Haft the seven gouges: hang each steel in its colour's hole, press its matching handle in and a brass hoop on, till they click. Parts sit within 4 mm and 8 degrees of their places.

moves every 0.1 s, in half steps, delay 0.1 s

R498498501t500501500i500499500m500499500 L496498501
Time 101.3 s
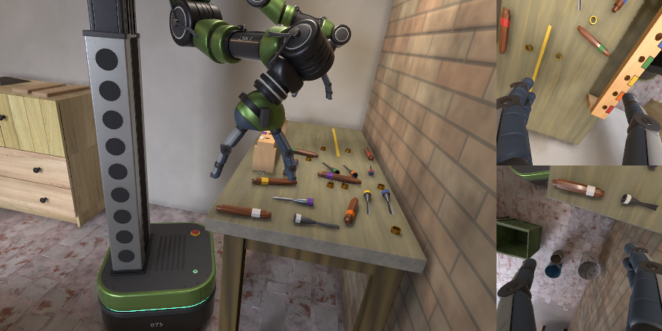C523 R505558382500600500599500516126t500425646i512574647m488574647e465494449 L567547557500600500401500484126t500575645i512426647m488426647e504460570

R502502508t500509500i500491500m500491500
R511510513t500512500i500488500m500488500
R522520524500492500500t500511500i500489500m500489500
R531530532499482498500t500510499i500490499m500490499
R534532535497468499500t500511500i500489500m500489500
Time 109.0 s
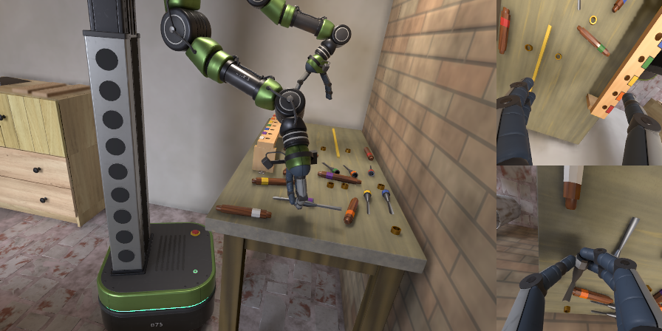C523 R537591417518598506491496600009t500487644i512510645m488517647e456498466 L567547557500600500401500484126t500575645i512426647m488426647e504460570

R507478575533530471500
R509478575533530471500
R507478575535528472500
R507476575535528472500
R509474575535528472500
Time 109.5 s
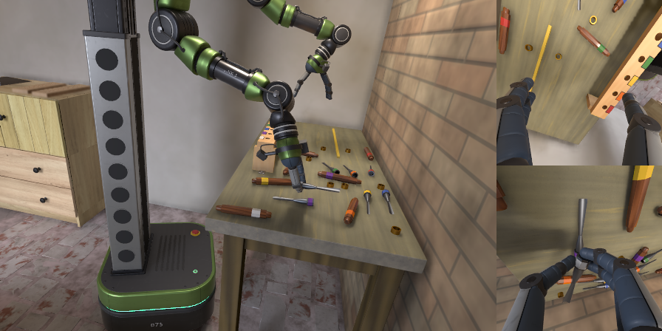C523 R539587432539590521508474596009t500488644i512510645m488517647e447498470 L567547557500600500401500484126t500575645i512426647m488426647e504459570

R509472575535528472500
R509472575535528472500
R507472573536526474500
R507474573536526474500
R506472572536526476500
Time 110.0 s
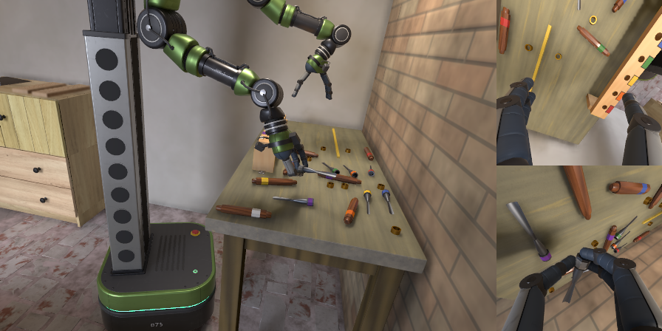C523 R542581447559574531519450584009t500488644i512510645m488517647e438498474 L567547557500600500401500484126t500575645i512426647m488426647e504459570

R505472570538526475500
R507470569538526475500i500495498m500477490
R509470567538526475500
R509468567538524475500
R510468564540524475500
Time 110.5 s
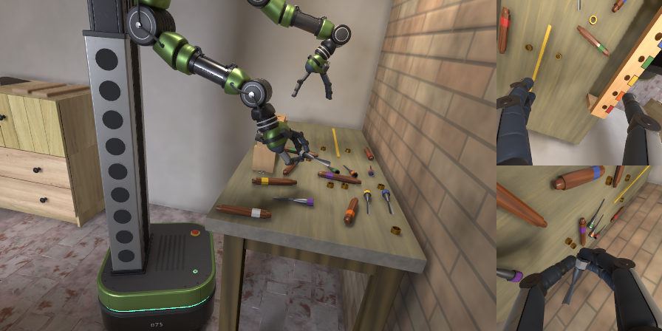C523 R544576459575556535522429567008t500488644i512509645m488517647e430497476 L567547557500600500401500484126t500575645i512426647m488426647e504459570

R509468562541524476500
R510468558541524478500
R508468556541522478500
R505468555541522478500
R501468554542522480500
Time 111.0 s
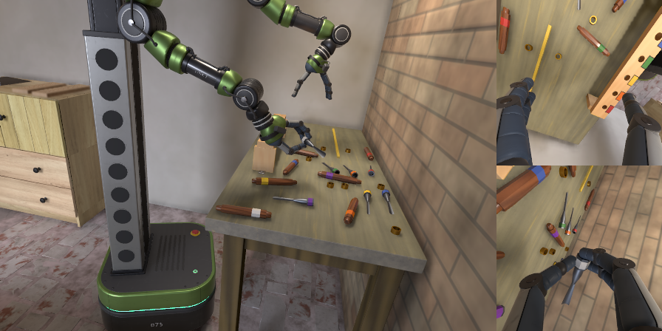C523 R547569472589532533518409538008t500488644i512509645m488517647e425496475 L567547557500600500401500484126t500575645i512426647m488426647e504459570

R494468552545522482500
R487468550545520482500
R482470548545520483500t500514494i500497499m500477489
R477472545545520483500
R471472541546520485500
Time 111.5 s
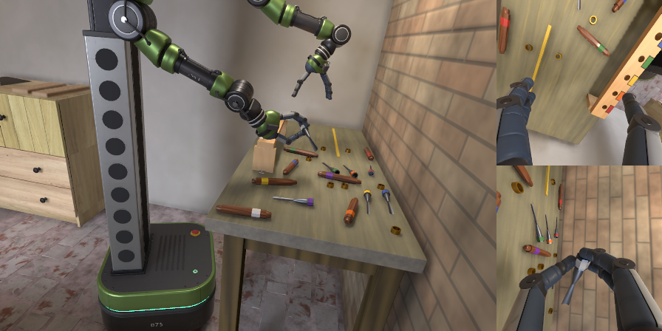C523 R546562482596511526510401507008t500488644i512509645m488517647e420495472 L567547557500600500401500484126t500575645i512426647m488426647e504459570

R466472538546520487500
R462474533545520490500t500513495i500494497
R460474532545520490500
R459474530548520491500
R457474529548518493500
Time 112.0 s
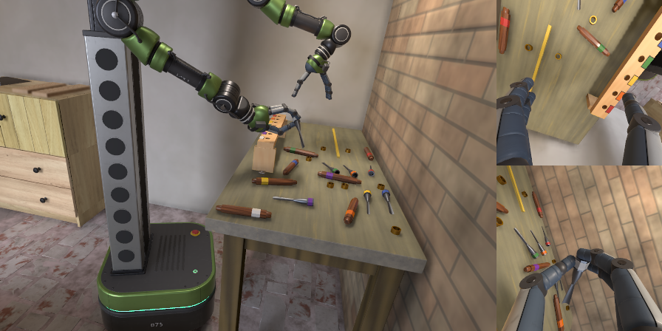C523 R539557489599497513501403475007t500487645i512505643m488516647e414493466 L567547557500600500401500484126t500575645i512426647m488426647e504459570

R459476528549516495500t500515494i500497499m500478490
R457478524545516496500
R461478523544516499500
R460478519544516501500
R462476518547516502500
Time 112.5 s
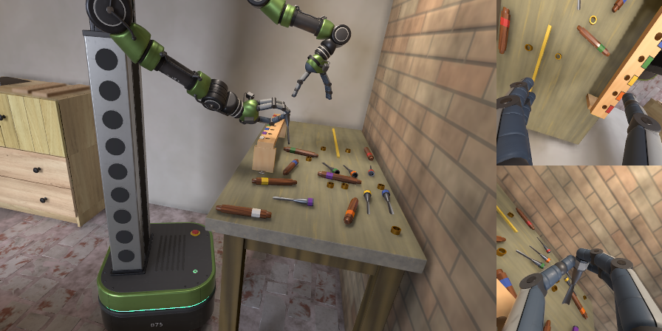C523 R532553493600493500494415448007t500487645i512505643m488516647e411491456 L567547557500600500401500484126t500575645i512426647m488426647e504459570

R464472518547516502500
R465472515547516504500
R467470515547516504500
R467470515548516506500
R467476515549514508500
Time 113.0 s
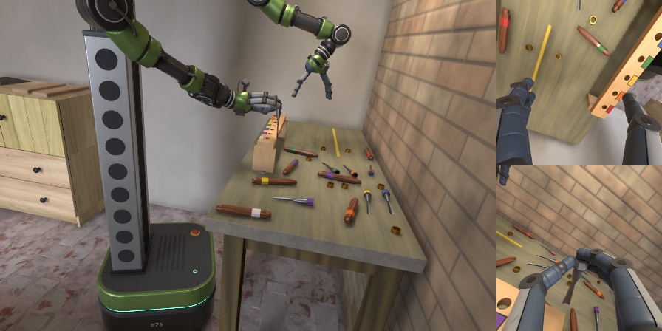C523 R525547496599498486488438422007t500487645i512505643m488516647e414488443 L567547557500600500401500484126t500575645i512426647m488426647e504459570

R467484515547514508500
R473496513538510509500
R478506509527508506500
R485506505516504503500
hold
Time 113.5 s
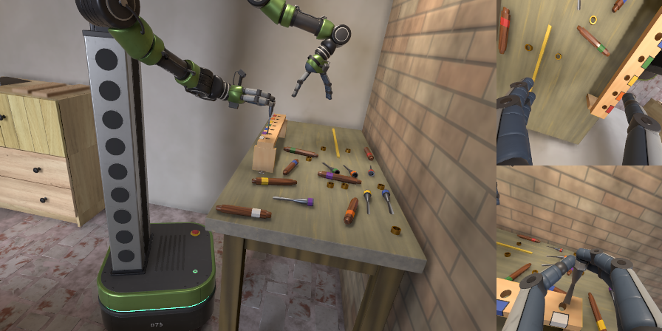C523 R520546498597509479484460410007t500487645i512505643m488516647e420487435 L567547557500600500401500484126t500575645i512426647m488426647e504459570

hold
hold
hold
R501502502499500496500
R503506501498500492500
R503510501497500490500
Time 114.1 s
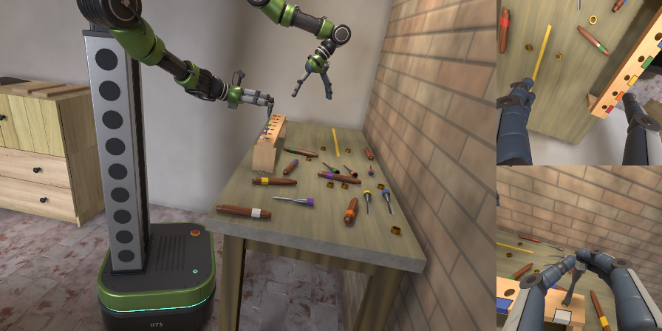C523 R519547498597509479484462409007t500487645i512505643m488516647e421487434 L567547557500600500401500484126t500575645i512426647m488426647e504459570

R501512502497500490500
hold
hold
R496502501
hold
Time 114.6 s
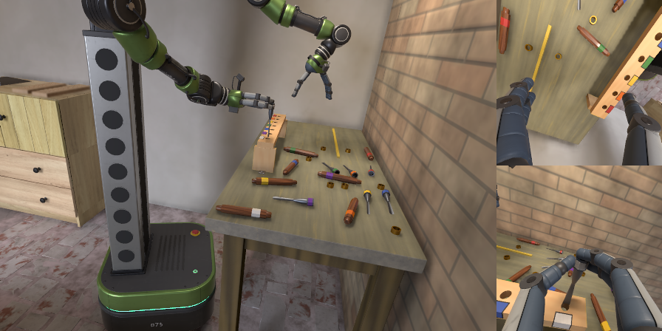C523 R520548498598504479482462409007t500487645i512505643m488516647e423489436 L567547557500600500401500484126t500575645i512426647m488426647e504459570

hold
hold
R496502501
R496506501
R496508501
R498510501
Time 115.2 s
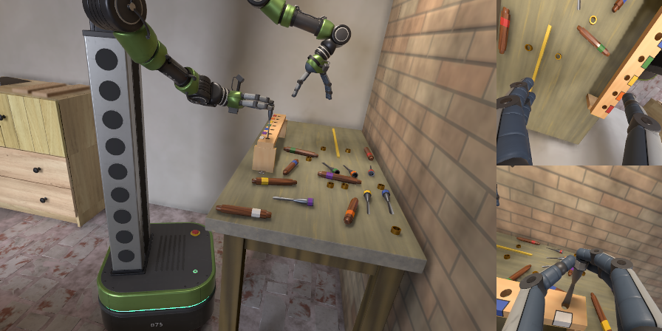C523 R519549498598504479482462409007t500487645i512505643m488516647e423489436 L567547557500600500401500484126t500575645i512426647m488426647e504459570

hold
R498504501
hold
hold
R496512501
R496528501
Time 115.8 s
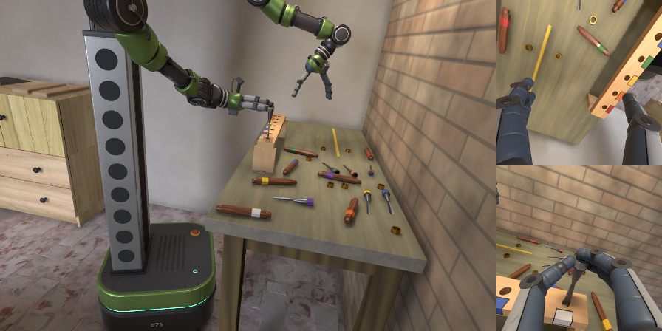C523 R519551498598504479482462409007t500487645i512505643m488516647e423489437 L567547557500600500401500484126t500575645i512426647m488426647e504459570

R496554501
R496576501
R496590501
R497590503
R497576503
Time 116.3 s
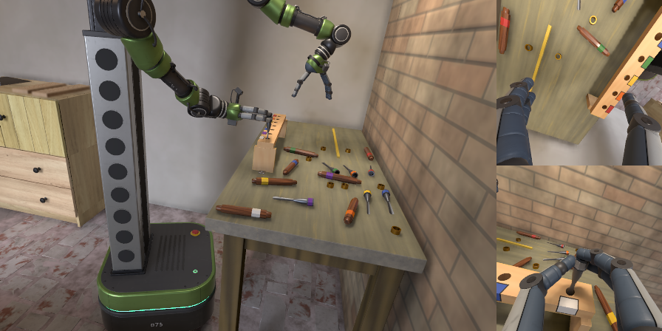C523 R519561498598503479482462409007t500487645i512505643m488516647e427492442 L567547557500600500401500484126t500575645i512426647m488426647e504459570

R497556503t500511496i500498499m500482493
R498532501t500504499i500499500m500494498
Rt500499500i500501500m500501500
Rt500498500i500502500m500502500
Rt500496500i500504500m500502500
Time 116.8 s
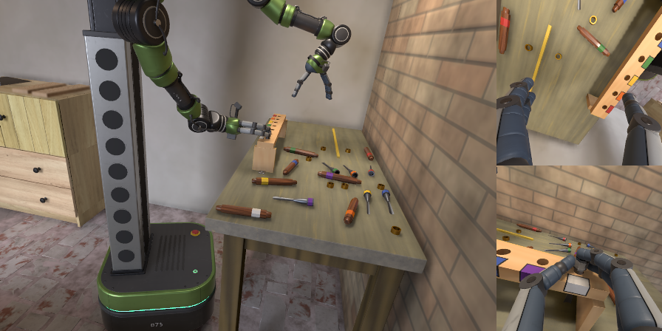C523 R519572498598503479482462409008t500486645i512505644m488518647e432495450 L567547557500600500401500484126t500575645i512426647m488426647e504459570

Rt500495500i500505500m500503499
Rt500488500i500513502m500507499
Rt500487500i500513502
Rt500486501i500511502m500503500
Rt500487501i500507501m500499500
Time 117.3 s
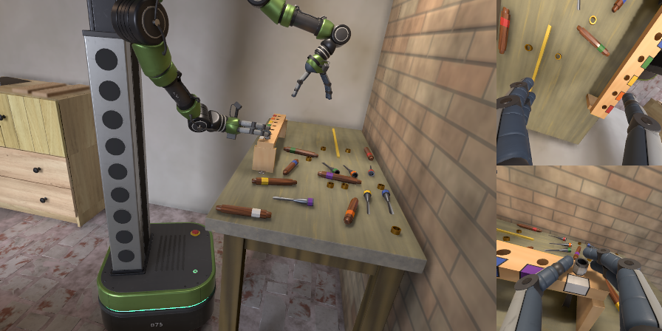C523 R519572498598504479482463409022t500481644i512516645m488525647e432495450 L567547557500600500401500484126t500575645i512426647m488426647e505459570

R498496501t500488502i500504501 L494504506
R498482501t500489502 L488512516498496501500
R503472495503504503500 L477526533497492503500
R512466484514510510500t500495501 L465540553496486506500
R519470473524516517500t500503500i500502500m500501500 L449554571496482508500
